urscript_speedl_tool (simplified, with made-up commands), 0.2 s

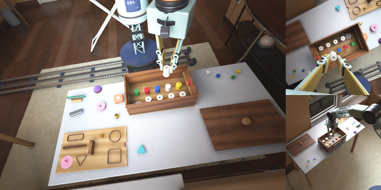R 60 425 409, 1 100 1, -90 0 43, 29. Camera 1363, -9 84 53, 99 10 0

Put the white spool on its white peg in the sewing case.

speedl(in_tool([0.181, 0.131, 0.041, 0.01, 0.01, 0.42]), a=5)
rq_move(224)
